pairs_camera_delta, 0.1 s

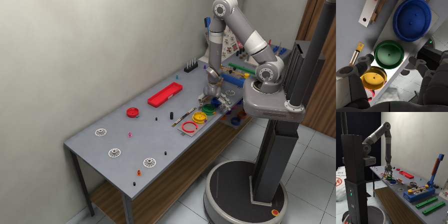R 288 -42 1798, 4 72 69, 98 10 -15, 96, tips 0 -61 176, 30 124 157, 0 58 178, -30 122 159. Base. Camera 1949, 0 -78 -62

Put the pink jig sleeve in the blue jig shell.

position x=+0 y=-13 z=-11 rotation rx=+0.0 ry=+0.0 rz=-0.1 grip=-1 thumb thumb_x=+0 thumb_y=+1 thumb_z=+0 index index_x=+0 index_y=+0 index_z=+0 middle middle_x=+0 middle_y=+1 middle_z=+0 ring ring_x=+0 ring_y=+1 ring_z=-1 | base forward=+0 left=+0 turn_left=+0.0
